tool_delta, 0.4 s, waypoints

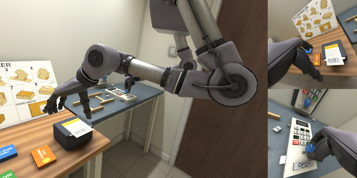R 1 373 1047, 0 100 0, -38 0 93, 31, tips 15 24 124, 23 70 125, 5 70 126, -12 43 55, -28 39 51. L -174 254 428, 0 100 0, 97 0 -24, 96, tips 15 12 123, 26 -105 124, 5 -106 125, -16 -106 122, -40 -102 103. Base. Camera 443, 4 32 94, 99 -13 0

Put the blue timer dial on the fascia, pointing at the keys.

R500501503500500500486t501509498i500496499m500495499r500499501l500500500 L501500500500500500500 B500500500
